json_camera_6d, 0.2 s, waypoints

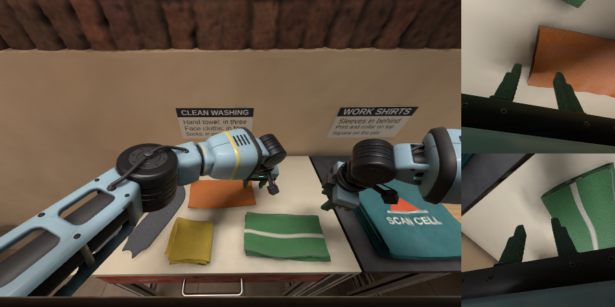R 286 137 527, -1 58 81, -33 76 -55, 40. L 82 116 653, -12 60 79, -99 -4 -13, 50. Base. Head 0 44. Camera 1410, 0 -72 -69
{"right": {"position": [0.286, 0.137, 0.527], "rotation": [0.942, 0.275, -0.191, -0.335, 0.765, -0.550], "gripper": 0.040}, "left": {"position": [0.082, 0.116, 0.653], "rotation": [0.047, 0.801, -0.596, -0.991, -0.036, -0.126], "gripper": 0.050}, "base": [0.000, 0.000, 0.000], "head": [-0.001, 0.766]}

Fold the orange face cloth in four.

{"right": {"position": [0.283, 0.136, 0.528], "rotation": [0.944, 0.269, -0.193, -0.331, 0.765, -0.553], "gripper": 0.040}, "left": {"position": [0.080, 0.115, 0.654], "rotation": [0.046, 0.802, -0.596, -0.992, -0.034, -0.122], "gripper": 0.050}, "base": [0.000, 0.000, 0.000], "head": [-0.001, 0.767]}
